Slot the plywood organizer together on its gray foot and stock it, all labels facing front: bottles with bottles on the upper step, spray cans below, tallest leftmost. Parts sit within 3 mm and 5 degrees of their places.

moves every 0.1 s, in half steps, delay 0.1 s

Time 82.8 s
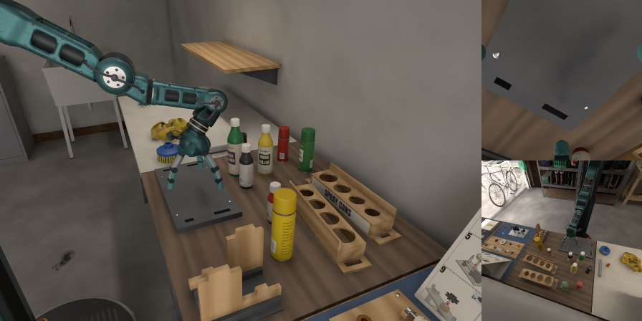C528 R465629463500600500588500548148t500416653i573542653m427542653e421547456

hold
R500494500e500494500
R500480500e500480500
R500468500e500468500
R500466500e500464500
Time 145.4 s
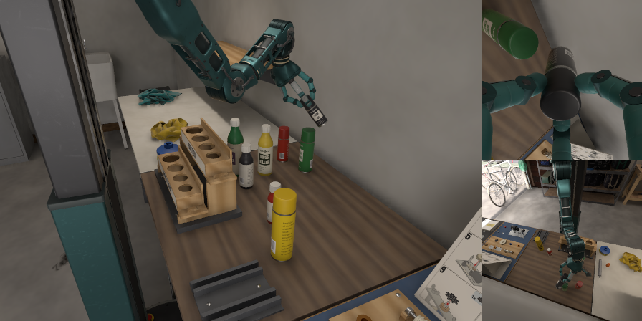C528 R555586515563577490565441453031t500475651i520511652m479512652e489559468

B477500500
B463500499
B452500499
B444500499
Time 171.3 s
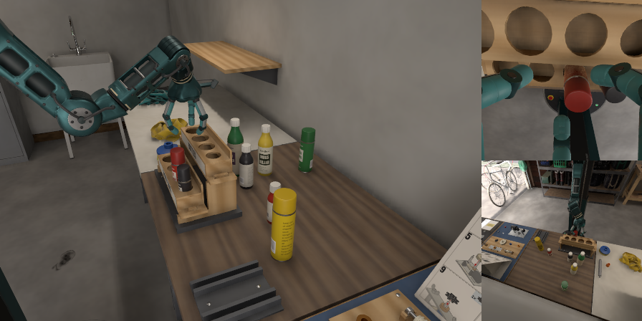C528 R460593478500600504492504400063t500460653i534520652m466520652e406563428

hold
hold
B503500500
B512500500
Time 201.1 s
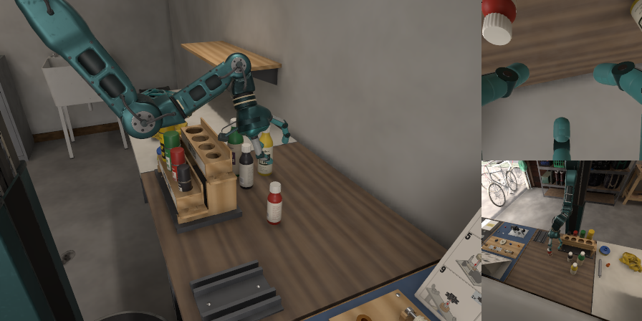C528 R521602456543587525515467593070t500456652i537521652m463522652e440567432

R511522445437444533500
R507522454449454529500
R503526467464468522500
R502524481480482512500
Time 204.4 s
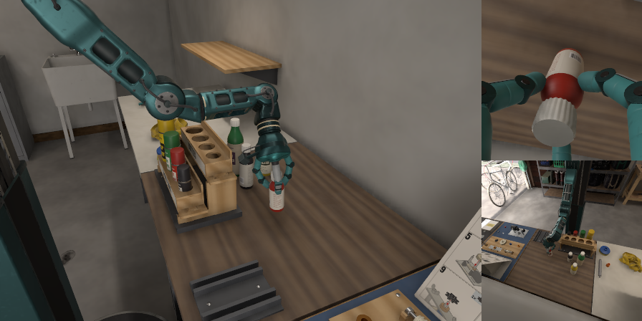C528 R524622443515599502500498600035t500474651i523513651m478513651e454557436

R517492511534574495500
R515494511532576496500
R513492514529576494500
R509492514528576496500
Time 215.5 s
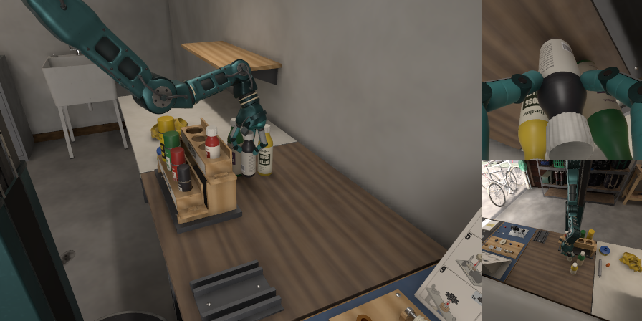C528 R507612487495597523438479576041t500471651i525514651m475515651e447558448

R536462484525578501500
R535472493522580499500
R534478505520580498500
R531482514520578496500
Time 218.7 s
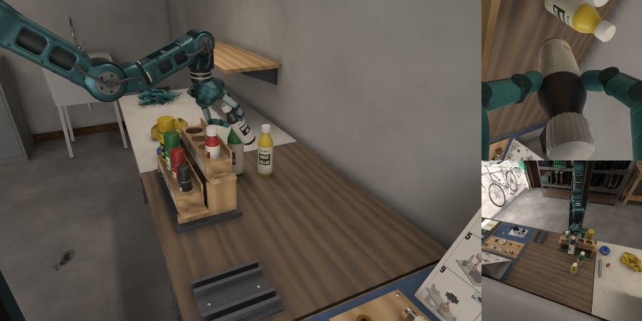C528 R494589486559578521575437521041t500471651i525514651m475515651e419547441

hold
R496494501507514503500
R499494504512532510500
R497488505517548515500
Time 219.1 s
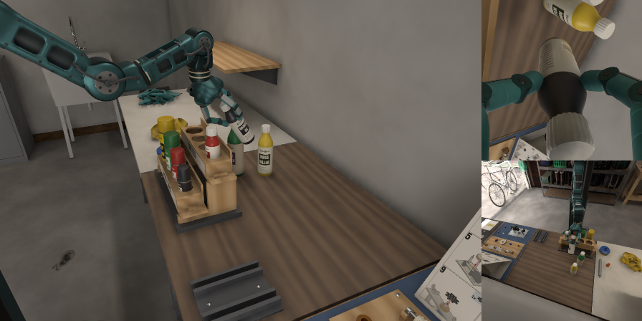C528 R493588486560578519577438513041t500471651i525514651m475515651e419547441

R492480502522562518500
R484468499523570522500
R475458497523574522500
R471450496521576522500
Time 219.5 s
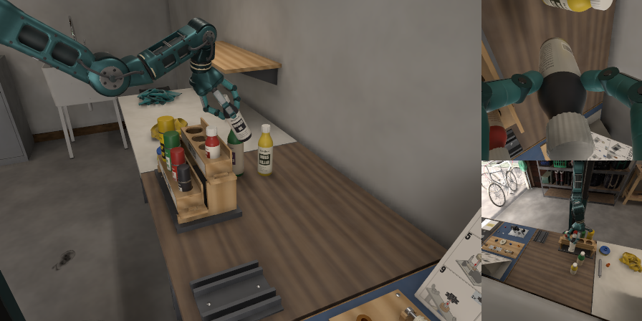C528 R490583486553585504580451466041t500471651i525514651m475515651e421544442

R469448498521578522500
R471450498521578520500
R470458494521578520500
R468466484517576525500
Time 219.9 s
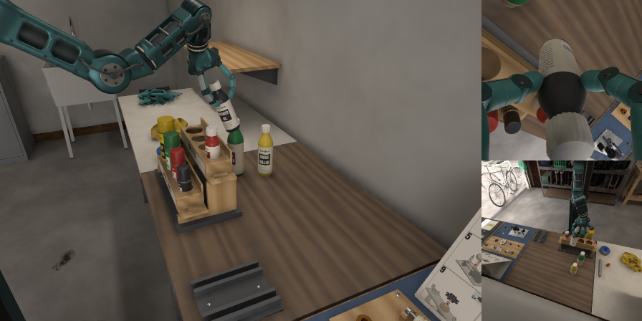C528 R483573485537592491552471419041t500471651i525514651m475515651e421543443

R466478474512574530500
R467492468507572533500
R468506466505564534500
R478522472504548528500
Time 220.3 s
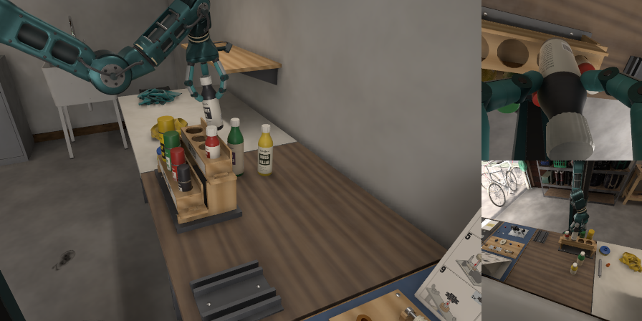C528 R475569479508599486505485401041t500471651i525514651m475515651e423543441

R486532482502530518500
R492522491500514508500
hold
hold
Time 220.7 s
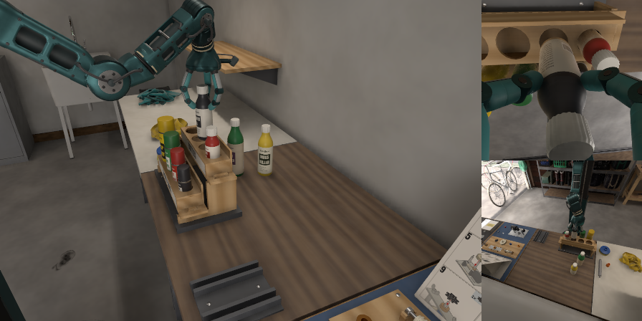C528 R472575476494599487487486402041t500471651i525514651m475515651e423545437

R500514502498498500500
R500528502498500502500
R500528500498500502500
R502522500
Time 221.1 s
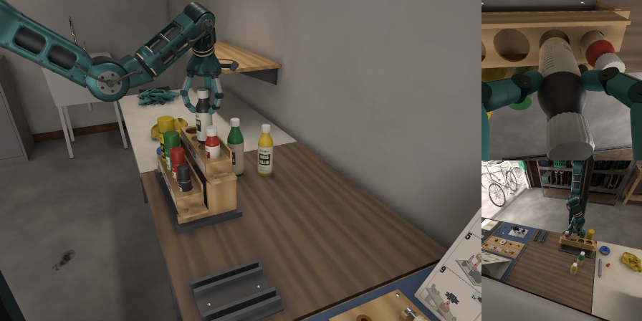C528 R472579476493599486488485402041t500471651i525514651m475515651e422546437

R500516500
R498514500
R498512500
R500514500
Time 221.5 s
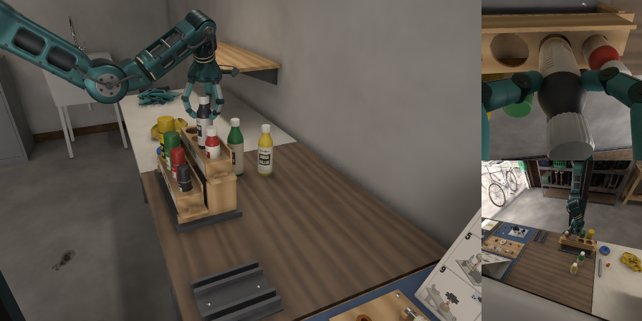C528 R472582476493599486488485402041t500471651i525514651m475515651e421547437

R500516500500500502500
R500522498
R500528498
R498534498
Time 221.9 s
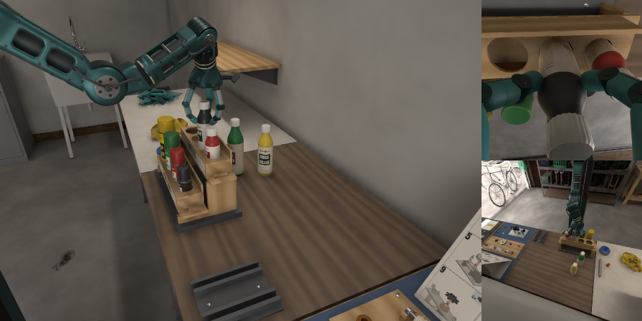C528 R473587476492599486488485402041t500471651i525514651m475515651e421548436

R498530500
R498524500
hold
hold
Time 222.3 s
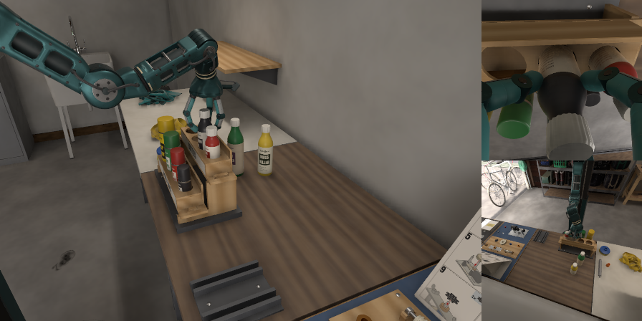C528 R472593477492599486488485402041t500471651i525514651m475515651e419550436

hold
R500504500t500516494i480489491m521489490
R500506500t500505498i493496498m508496497
Rt500499500i501500500m500500501
R500500500t500499500m499500500
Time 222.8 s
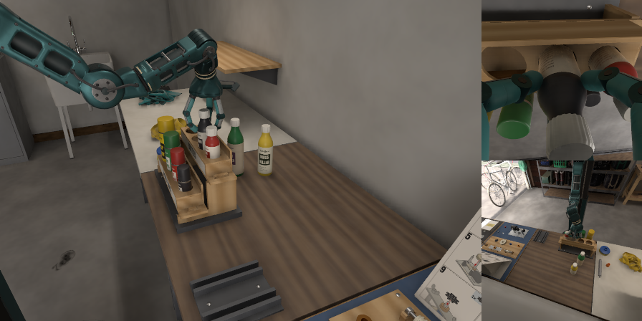C528 R472593476493599486488485402043t500471651i526515651m474515651e419550436

R500480500t500498500i501501500m499501500
R500452500t500498500i501501500m498501499
R500418500t500494500i505503500m495503500
R496400499500496500500t500489501i510506501m491505501
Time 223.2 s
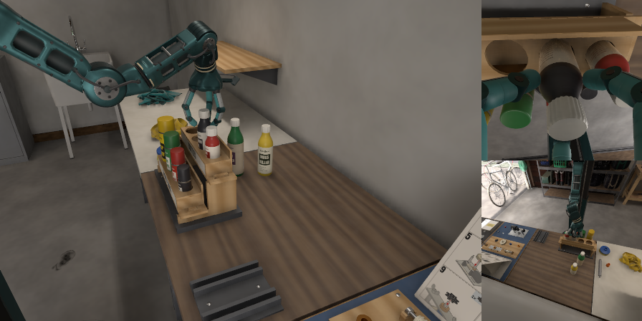C528 R472586477492599486488485402047t500468651i528516651m472516651e420549436

R491412508502482498500m492505501
R488438519505466497500
R486474523507458496500t500497500m497502500
R490502520509462496500
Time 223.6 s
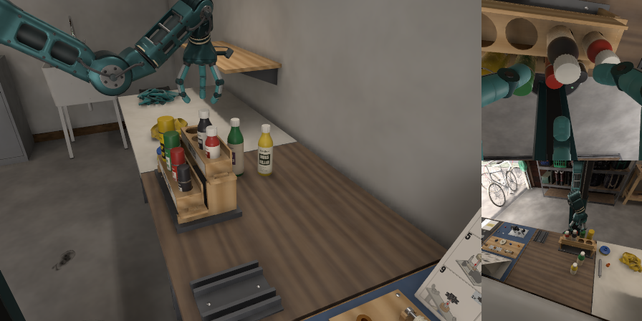C528 R470569479497599488505488401068t500458652i537521652m464521652e424543439

R494510511506478499500
hold
R500500500
hold
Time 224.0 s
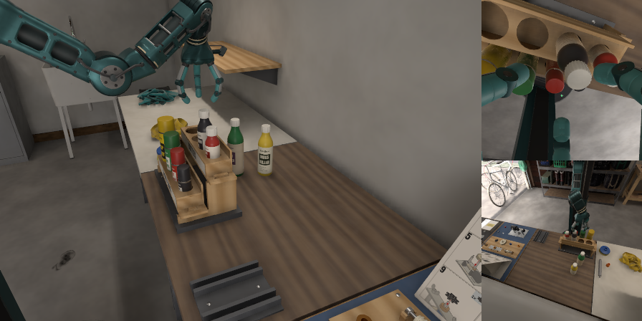C528 R469570481500600491519491402070t500456652i537521652m463522652e423543439

hold
hold
B503500500
B512500500
B525500500
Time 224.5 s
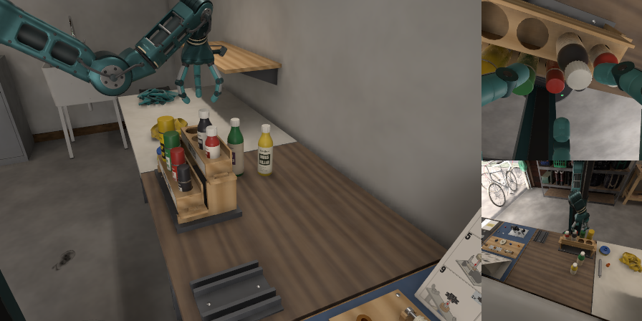C528 R470570481500600491519491402070t500456652i537521652m463522652e424543440

B538500500
B548500500
B556500500
B560500501
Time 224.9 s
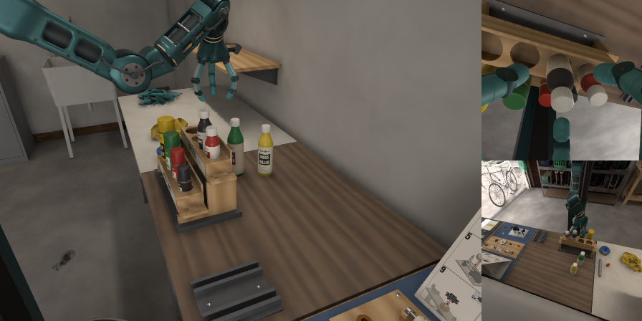C528 R483570485500600491519491402070t500456652i537521652m463522652e438543444

B562500501
B560500500
B556500500
B549500500
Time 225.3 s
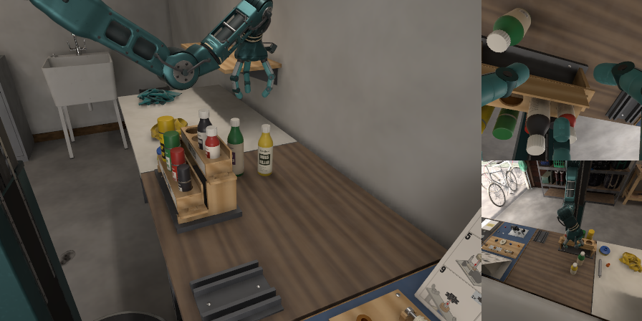C528 R510571493500600491519491402070t500456652i537521652m463522652e464543451

B539500501
B527500500
B514500500
hold
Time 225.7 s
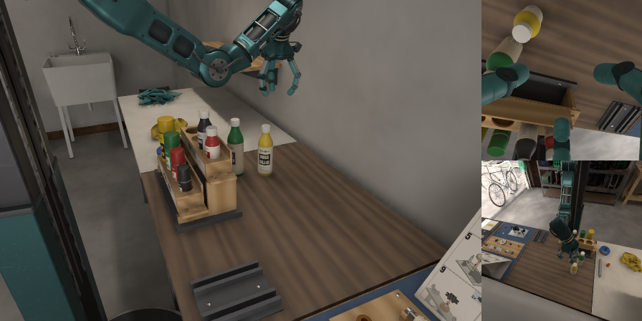C528 R529571498499600491519491402070t500456652i537521652m463522652e482543456

hold
hold
hold
hold
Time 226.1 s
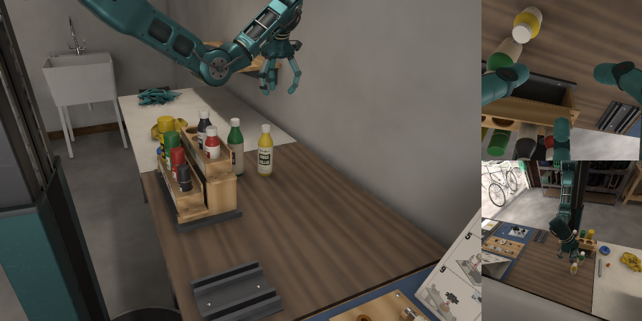C528 R527570498500600491519491402070t500456652i537521652m463522652e481543456

hold
hold
hold
hold
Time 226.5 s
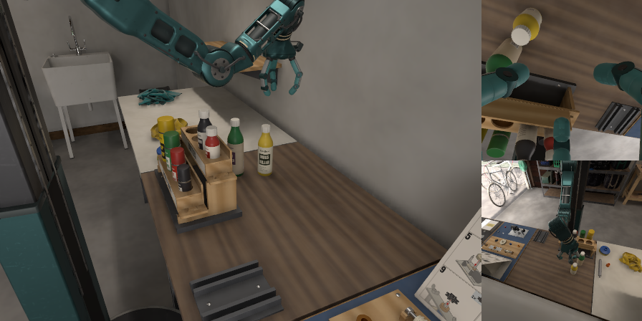C528 R528571498500600491519491402070t500456652i537521652m463522652e481543456

R498502500502498500500t500499500i501501500m499500500
R498516511508482498500t500497500i503502500m497502500
R492532522516464497500
R484552534523444491500
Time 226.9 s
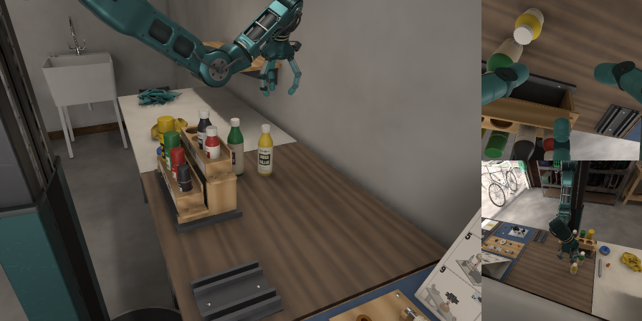C528 R527572499501600494524494403071t500456652i538522652m462522652e481544456

R478564541528428488500
R474562544532422485500
R475552538533426483500
R483548526526446489500
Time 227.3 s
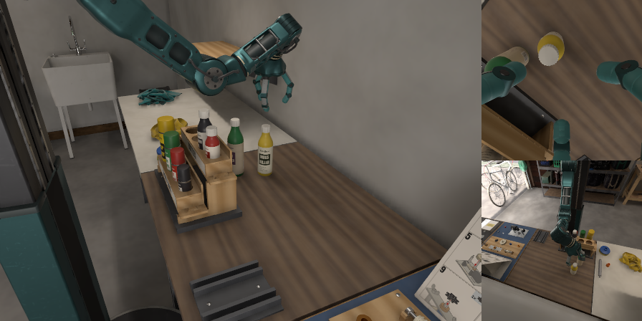C528 R523584508507599516568507427076t500454652i540523652m460523652e477549454

R491546514515470495500
R497528505
hold
R500500500500500500500
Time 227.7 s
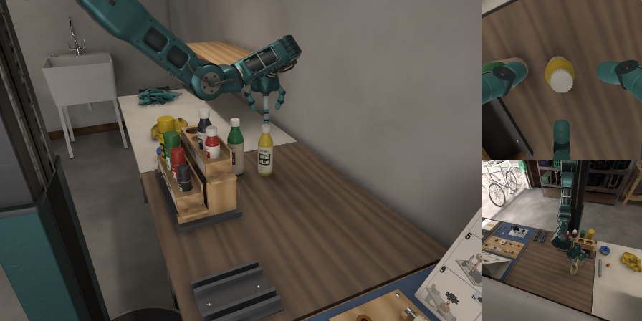C528 R520593512506595530585511449076t500454652i540523652m460523652e476551452

hold
hold
R500522498
R502548498
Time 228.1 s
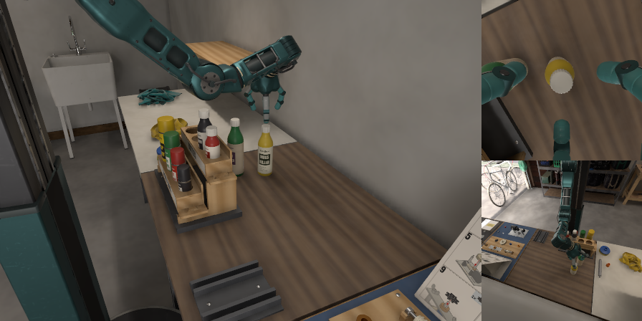C528 R520593512506595530586511449076t500454652i540523652m460523652e476551452

R502574498500498498500
R502590500
R502590500
R502576500
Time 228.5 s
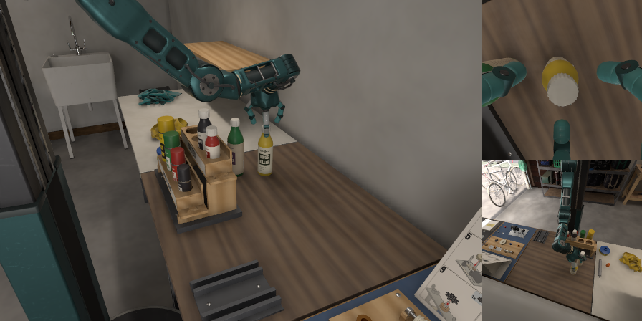C528 R520608512506595530586510450076t500454652i540523652m460523652e475552452

R500560500
R500542500
R500520500
hold
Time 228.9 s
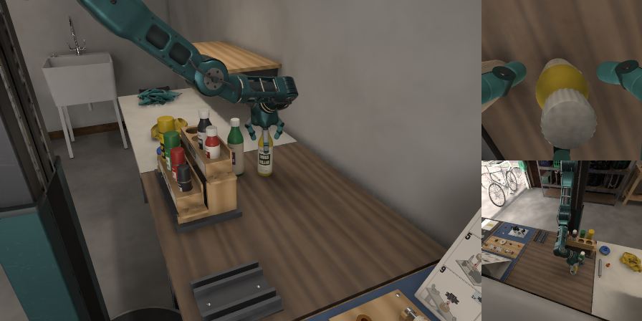C528 R521622512506595530586510450076t500454652i540523652m460523652e478548454

hold
Rt500503500i498499500m502499500
Rt500508500i493496500m507496500
Rt500512500i490494500m510494500
Rt500511500i490494500m510494500
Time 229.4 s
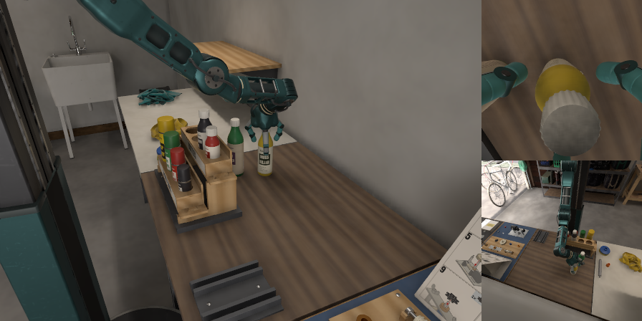C528 R521623512507595530586510450071t500457652i538522652m461522652e478548454

hold
Rt500506499i492495498m508495498
Rt500513496i482489493m518490493
Rt500522491i472484486m527484486
R500496500t500522491i471483485m528484486
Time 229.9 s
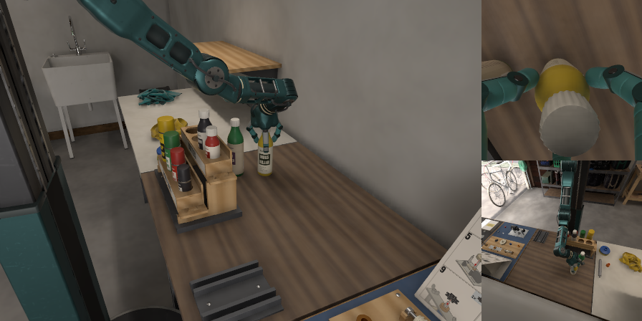C528 R521623512507595530586510450050t500467652i529517652m471517652e478548454

R500482500i472484486
R500460500m526485487
R502432498498506500500
R500408492496514499500
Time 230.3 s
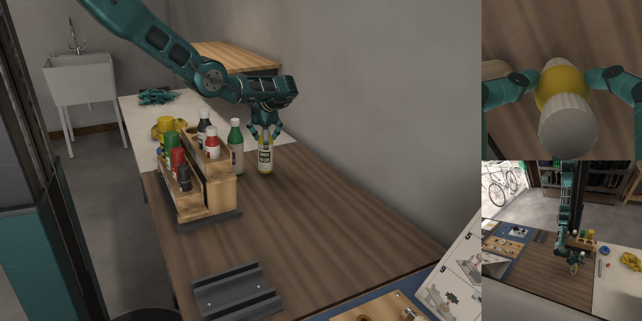C528 R521617512507595530586510450048t500468652i529517652m472516651e476551452

R496392489495524497500
R493386487495534495500
R489384486494536493500
R485386487494536491500
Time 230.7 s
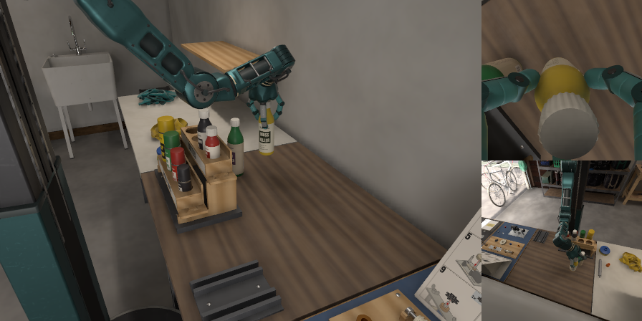C528 R520597510513596525576506435048t500468652i529517652m472516651e471556450

R482394489496536489500
R480402492499534486500
R480424494502530487500
R485446495502522489500
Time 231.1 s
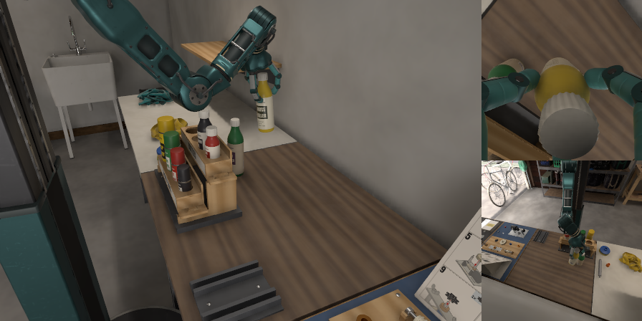C528 R517574507527595517557499418048t500468652i529517652m472516651e467558452

R491472498501512494500
hold
hold
hold
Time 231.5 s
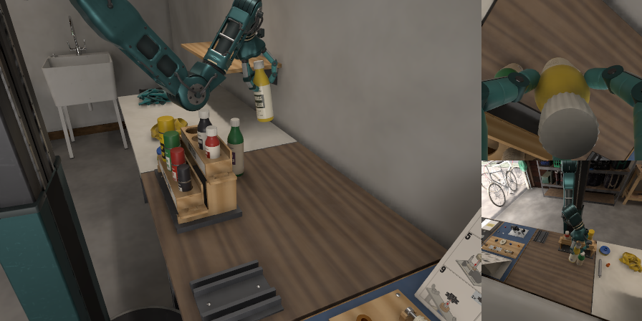C528 R515567506533593514547497412048t500468652i529517652m472516651e466558453

hold
B496500500
B484500500
B468500500
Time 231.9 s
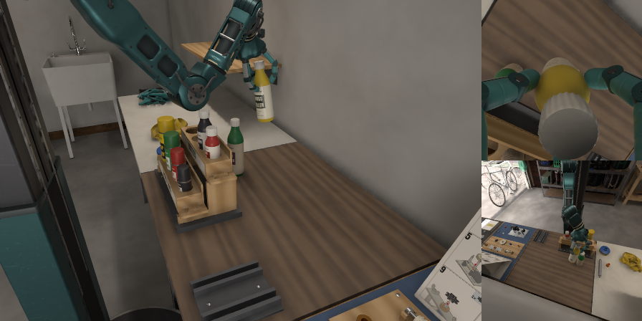C528 R515567506533593514547497412048t500468652i529517652m472516651e465558453

B455500500
B450500500
B451500500
Ri473483486 B459500500
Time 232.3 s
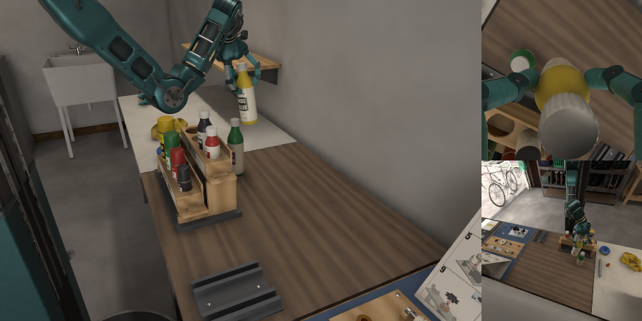C528 R498567501533593514547497412048t500468652i529517652m472516651e449558448

Ri473483486 B473500500
Ri473483486
Ri473483486
Ri473483486
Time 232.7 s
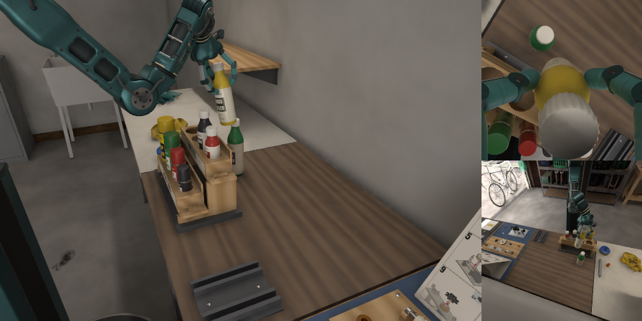C528 R484566497534593515547497412048t500468652i529516652m472516651e437558445

Ri473483486
Ri473483486
Ri473483486
Ri473483486
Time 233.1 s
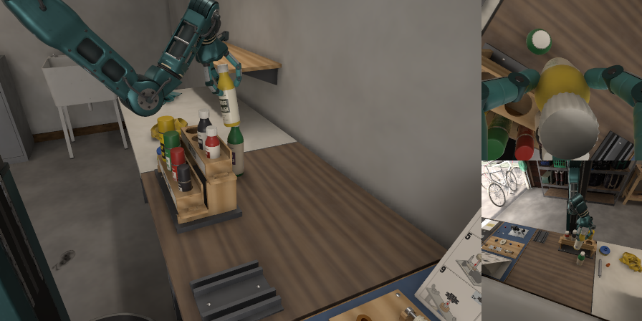C528 R487567498533593514547497412048t500468652i529516652m472516651e437558445

Ri473483486
Ri473482486
Ri473482486
R494494499500502500500i473482486
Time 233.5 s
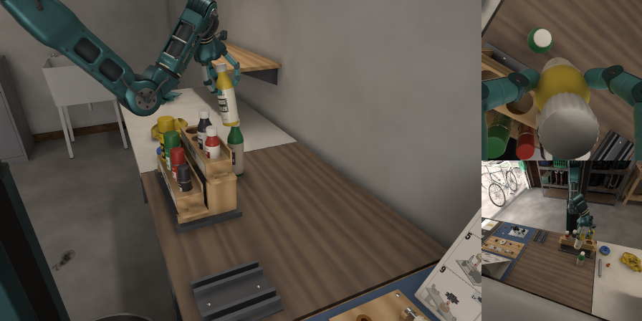C528 R487567498533593514547497412048t500468652i529516652m472516651e437558445

R475486497504510501500t500522491i473482486
R458482496507520507500i473482486
R439484500511534514500i473482486
R426490499512544518500i473482486
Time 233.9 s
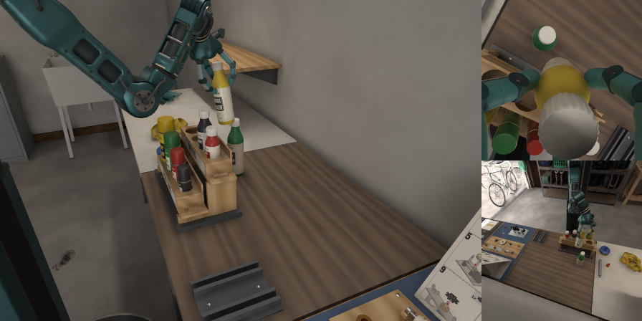C528 R482565498532594515540500409048t500468652i529516652m472516651e435559445

R427498482509542514500i473482486
R438506466506536507500i474482486m526484487
R463520469502522502500i474482486m526484487
R486528480500510500500i474482486m526484487
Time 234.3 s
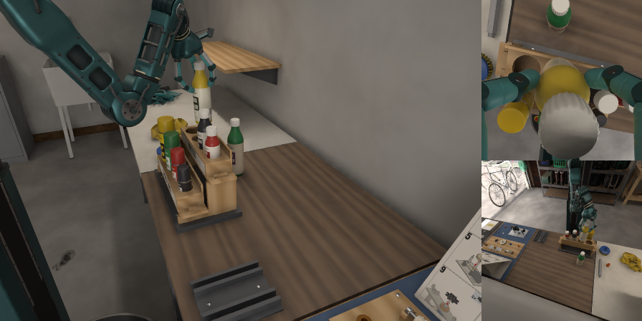C528 R467565494527596512511510401048t500468652i529516652m472516651e425565442

R496520493i474482486m526484487
R500506498i474482486m526484487
Ri474482486m526484487
Ri474482486m526484487
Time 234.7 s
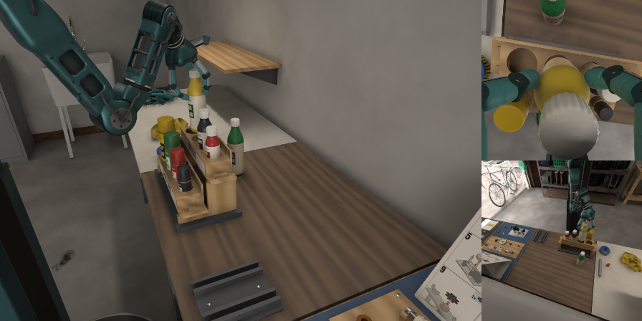C528 R465569492527596511506510401048t500468652i529517652m472516651e421568439

R500500498i474482486m526484487
R500514498i474482486m526484487
R500528500502500500500i474482486m526484487
R500528500i474482486m526484487
